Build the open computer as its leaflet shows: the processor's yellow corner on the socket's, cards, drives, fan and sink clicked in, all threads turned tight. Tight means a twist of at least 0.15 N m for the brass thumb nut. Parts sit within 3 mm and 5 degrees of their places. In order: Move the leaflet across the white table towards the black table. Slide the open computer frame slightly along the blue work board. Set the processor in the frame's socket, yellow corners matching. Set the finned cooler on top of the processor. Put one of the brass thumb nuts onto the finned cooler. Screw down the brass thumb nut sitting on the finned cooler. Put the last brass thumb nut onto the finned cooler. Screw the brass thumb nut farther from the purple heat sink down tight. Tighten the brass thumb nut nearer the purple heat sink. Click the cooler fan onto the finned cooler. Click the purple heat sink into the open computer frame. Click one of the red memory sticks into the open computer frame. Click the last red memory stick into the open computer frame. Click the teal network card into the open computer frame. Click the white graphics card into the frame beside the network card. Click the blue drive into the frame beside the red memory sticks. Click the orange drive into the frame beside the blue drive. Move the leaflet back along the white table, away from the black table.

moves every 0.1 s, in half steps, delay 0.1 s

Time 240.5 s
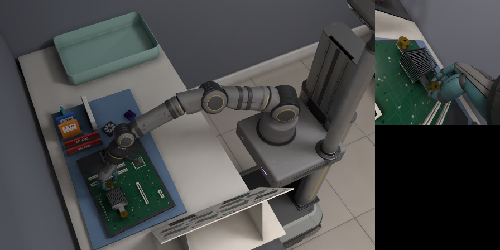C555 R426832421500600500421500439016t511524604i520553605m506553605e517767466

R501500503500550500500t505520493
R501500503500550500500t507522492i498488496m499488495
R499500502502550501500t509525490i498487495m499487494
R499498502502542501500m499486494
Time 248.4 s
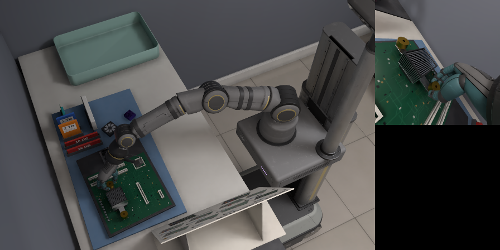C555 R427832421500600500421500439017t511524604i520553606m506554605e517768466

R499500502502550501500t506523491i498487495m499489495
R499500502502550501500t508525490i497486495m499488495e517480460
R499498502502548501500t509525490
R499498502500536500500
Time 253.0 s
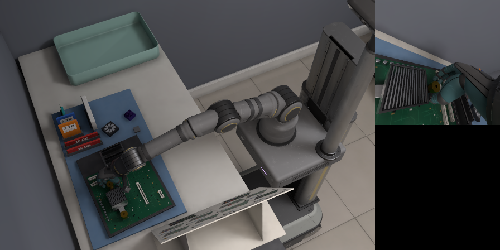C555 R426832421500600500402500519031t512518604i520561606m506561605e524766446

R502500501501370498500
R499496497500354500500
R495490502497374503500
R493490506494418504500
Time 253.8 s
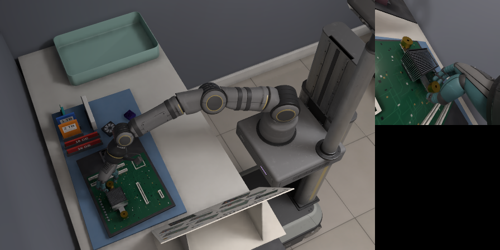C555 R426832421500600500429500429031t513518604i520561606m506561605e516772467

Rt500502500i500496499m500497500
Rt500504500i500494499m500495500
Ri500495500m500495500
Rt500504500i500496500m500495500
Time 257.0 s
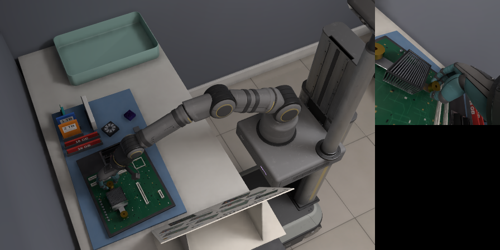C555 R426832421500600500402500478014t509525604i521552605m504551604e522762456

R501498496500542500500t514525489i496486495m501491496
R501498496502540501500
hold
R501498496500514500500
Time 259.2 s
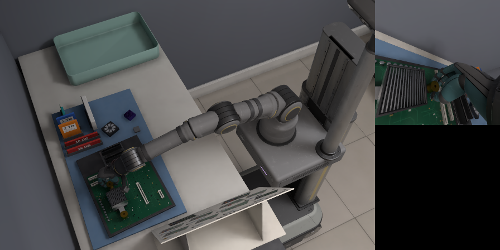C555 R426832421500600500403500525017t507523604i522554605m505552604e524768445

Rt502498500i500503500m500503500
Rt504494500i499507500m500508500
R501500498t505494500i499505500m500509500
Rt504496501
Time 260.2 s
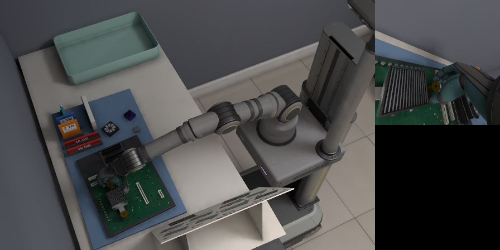C555 R426832421500600500403500525032t513517605i520561605m505561606e524768444

R500498500500468500500
R501502503500436500500
R502504501499400497500
R502502501498370499500
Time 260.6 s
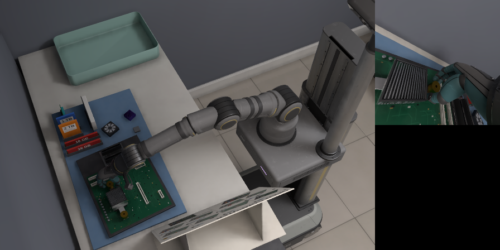C555 R427833421501600501400501497031t513517605i520561605m505561606e523764450

R499496497497354501500
R496488500496374505500
R494488504496418505500
R497492507
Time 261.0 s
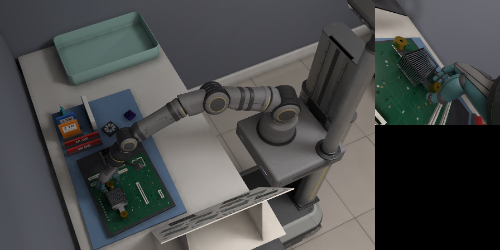C555 R427833420500600501422501437031t513517605i520561605m505561606e517768464

hold
hold
hold
Rt500503500i500497500m500497500
Rt500505500i500495500m500494500
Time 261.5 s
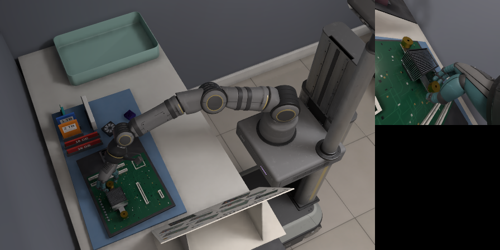C555 R426832421499600500429500429031t513517605i520561605m505561606e516771467

Rt500505500i500495500
Rt500505500i500495500m500494500
Rt500505500i500495500m500494500
Rt500499500i500495500m500499500
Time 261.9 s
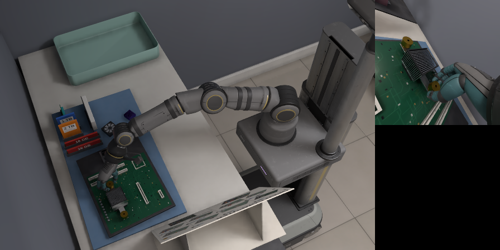C555 R426832421500600500429500430021t513522605i520556605m505555606e516771468

Rt500504498i500498499m500497498
Rt501515495i499494497m500492496
Rt502521493i498491497m500490496
Rt501519494
Rm499490496
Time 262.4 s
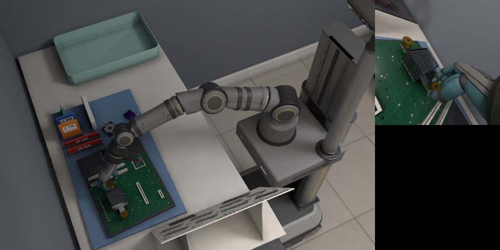C555 R426832421500600500429500430017t513524604i520553605m505554605e516771467

hold
R499498502500502500500
R499498502500514500500
R500498500501530498500
R500498500500542500500
R499498502500548500500
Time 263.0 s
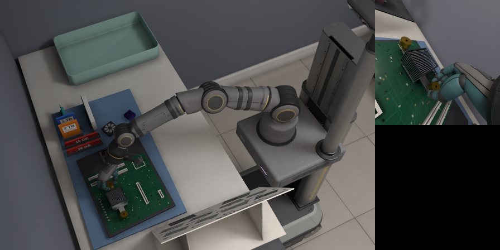C555 R427832421500600500425500434017t513524604i520553605m505554605e516770467

R499498502500550500500t503521493i499492497m500489495
R499500504500550500500t505523491i499490496m499487494
R499500504500552500500t507525490i498490496m499485494
R499498504500548500500
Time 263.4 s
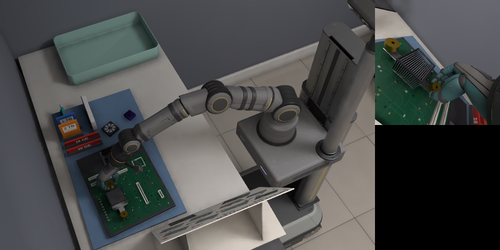C555 R427832420500600500409500459016t508525604i520551604m505555605e520763460

R499498504500536500500t509525490m499485493
Rt510525490
hold
Rt513525490
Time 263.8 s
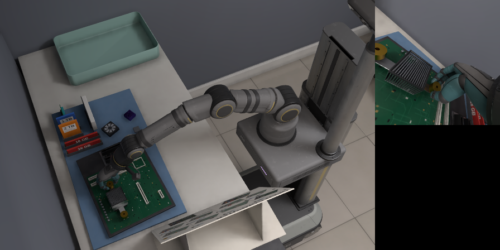C555 R427832420500600500403500476014t507526603i520551604m504554605e521762456

hold
hold
R498498506502512501500
R498498506502526501500t514525490i498490496
R498498506500538500500
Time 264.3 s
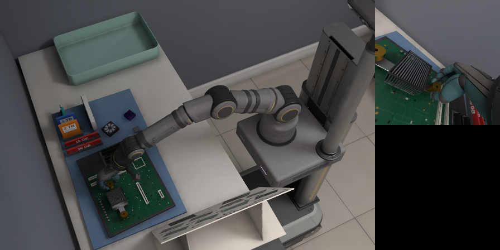C555 R427832420500600500402500481014t507526603i521551604m504554605e522762454

R498498506500544500500
R499498504500534500500t515525489i496490496
hold
Rt516525489i496489496
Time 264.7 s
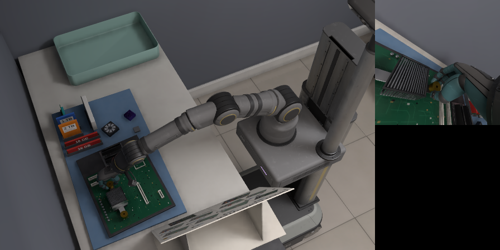C555 R427832420500600500400500499014t507526603i521551604m504554605e523763450

hold
hold
Rt512520493i498491497m501489496
R498498506t504507499i499497499m500496499
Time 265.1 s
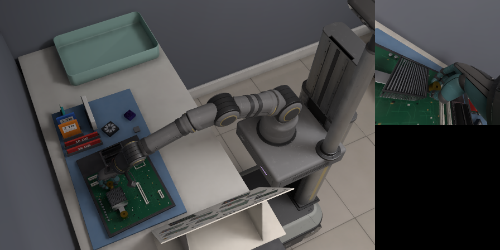C555 R427832420500600500400500501015t510525604i521551605m504554605e524763449

Rt499500500i500501500m500501500
Rt499499500
Rt500499500i499502500m500502500
Rt500499500i499502500m500503500
Rt501495500i500505500m500506500
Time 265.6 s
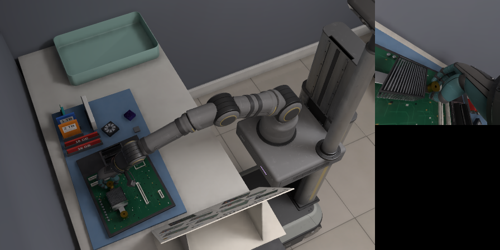C555 R426832421500600500400500501020t509522604i521554605m504556605e524763449

Rt503488500i500512500m500511500
Rt503485500i500516500m501515500
Rt503483500i499518500m501517500
hold
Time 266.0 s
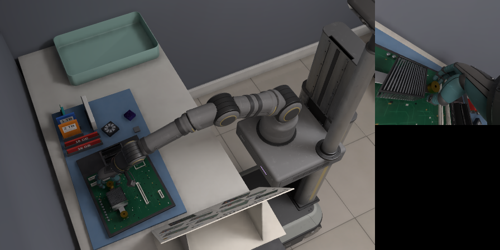C555 R426832421500600500400500501046t511510604i521568605m504569606e524763449

hold
Rm501502500
Ri500501500
hold
hold
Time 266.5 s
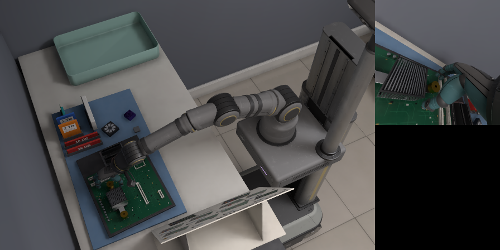C555 R426832421500600500400500501065t513501604i520578605m506578606e524763449

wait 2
R500494500
R499472502
R499448508500504500500
R496432544500514500500
R491432586500528500500
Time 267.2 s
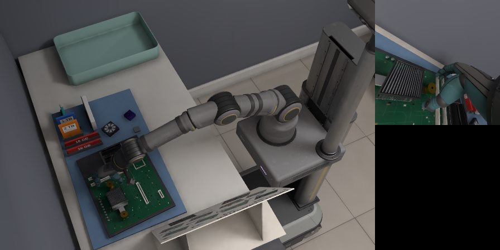C555 R426827421500600500400500502065t513501604i520578605m506578606e524762449

R484444627500540500500
R482458649500548500500e497474542
R481470659500550500500
R481474664500552500500
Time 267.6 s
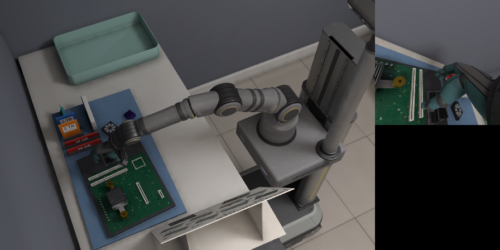C555 R423818444500600500404500527065t513501604i520578605m506578606e525756456

R481476664501552498500
R480478661501552498500
R481490658501550498500
R482508649500548500500
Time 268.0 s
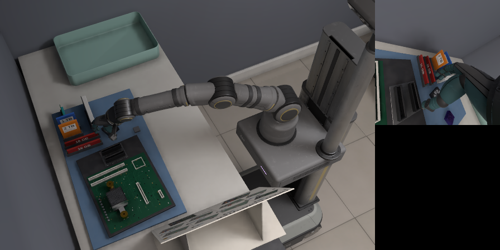C555 R420815467501600500414501550065t513501604i520578605m506578606e522757461

R487542625502540501500
R490572595502530501500
R493590557502518501500
R496590528500510500500
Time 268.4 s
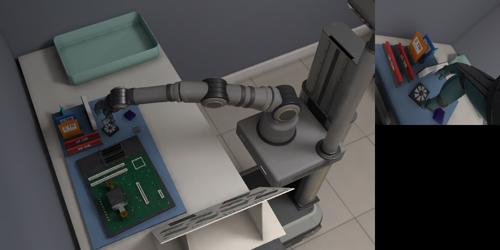C555 R418822487501600500427501568065t513501604i520578605m506578606e518765468

R498572510
R501552503
R500528500
hold
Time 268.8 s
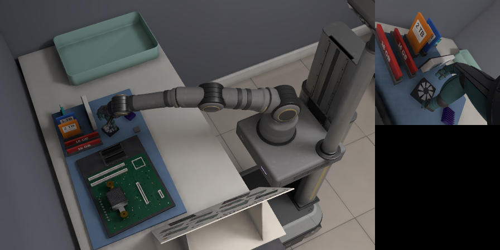C555 R418833489501600500429501570065t513501604i520578605m506578606e515772469

R500502500
hold
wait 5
R500516500500498500500
R500532500
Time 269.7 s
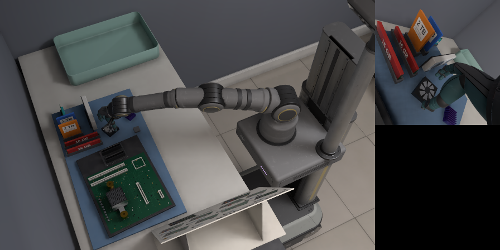C555 R418834489501600500429501570065t513501604i520578605m506578606e515772468

R501540498
R500534500
R500520500
hold
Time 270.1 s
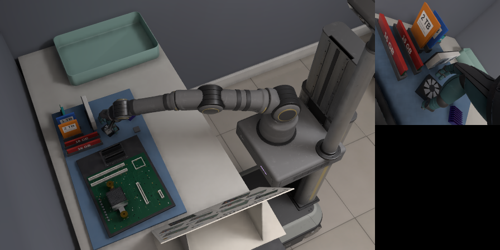C555 R418839489501600500428501569065t513501604i520578605m506578606e515774468

hold
hold
hold
Rt500506500i500495500m500495500
hold
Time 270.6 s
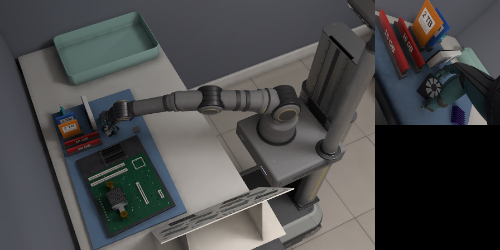C555 R418841489501600500428501569064t513501604i520578605m506578606e515775468

Ri500495500m500495500
Rt500505500i500495500m500495500
Rt500505500i500495500m500495500
Rt500505500i500495500m500495500
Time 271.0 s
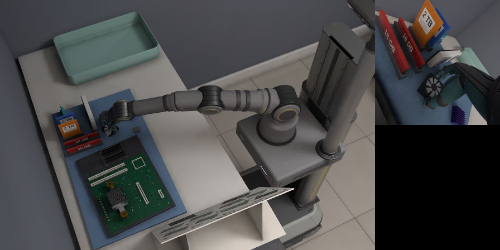C555 R418841489501600500428501569049t513508604i520570605m506570606e515775468

Rt500505500i500495500m500495500
Rt500502500i500499500m500499499
Rt500507500i500498500m500498499
Rt501511499i500497500m500496499
R500482500
R500452500t501510499i499495499m500494499
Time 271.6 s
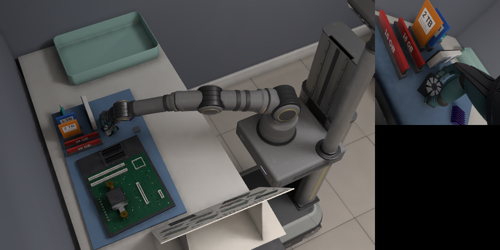C555 R418840489501600500428501569046t513510604i520569605m506569605e515775468

R502414488502494501500i499494499
R505378470501486503500
R512376434500472500500i500495500
R519398394500456500500
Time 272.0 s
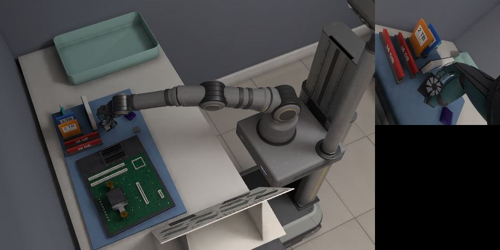C555 R418827486500600500425500566046t513510604i520568605m506568605e516769468

R527436361500440500500
R529468338500430500500
R532486330500428500500
R531494328500426500500
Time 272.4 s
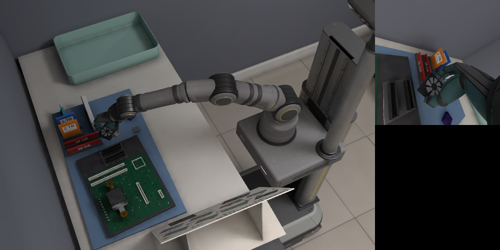C555 R423817461500600500406500534046t513510604i520568605m506568605e525753461

R532498328498426499500
R533498327498426499500
R532500330498428499500
R530500334498428499500
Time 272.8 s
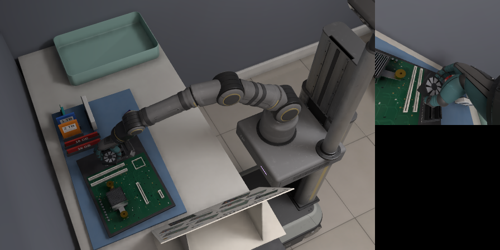C555 R428816437500600500400500499046t513510604i520568605m506568605e527750459

R527506350500434500500
R523512372500444500500
R517520404498458499500
R511526438498474499500
